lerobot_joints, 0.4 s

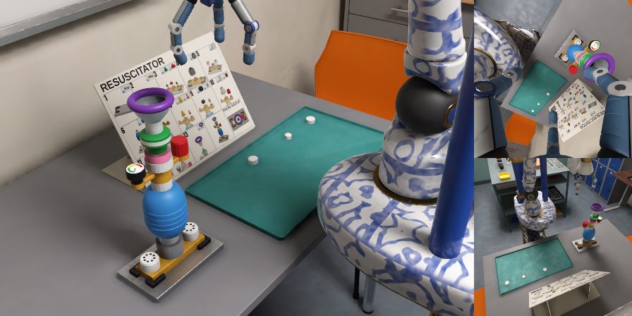R joints -75 2 -34 87 2 91 35, 334 252 479, 0 1 -100, 99 10 0, 106, tips 0 -61 147, 53 30 146, -53 31 146. Torso joints 521. Base. Camera -248 896 833, 54 -64 -55, -78 -63 -3
{"j1.pos": -74.7, "j2.pos": 2.4, "j3.pos": -33.5, "j4.pos": 86.8, "j5.pos": 1.6, "j6.pos": 90.8, "j7.pos": 35.2, "grip.pos": 75, "thumb_x.pos": 0.0, "thumb_y.pos": -61.2, "thumb_z.pos": 146.8, "index_x.pos": 52.6, "index_y.pos": 30.3, "index_z.pos": 146.1, "middle_x.pos": -53.0, "middle_y.pos": 30.9, "middle_z.pos": 146.4, "t1.pos": 521.3, "forward.pos": 0.0, "left.pos": 0.0, "turn_left.pos": 0.0}

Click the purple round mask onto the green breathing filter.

{"j1.pos": -75.7, "j2.pos": -1.7, "j3.pos": -32.0, "j4.pos": 93.2, "j5.pos": -0.6, "j6.pos": 88.3, "j7.pos": 37.7, "grip.pos": 75, "thumb_x.pos": 0.0, "thumb_y.pos": -61.1, "thumb_z.pos": 146.9, "index_x.pos": 53.0, "index_y.pos": 30.3, "index_z.pos": 146.1, "middle_x.pos": -53.7, "middle_y.pos": 31.2, "middle_z.pos": 146.3, "t1.pos": 521.3, "forward.pos": 0.0, "left.pos": 0.0, "turn_left.pos": 0.0}
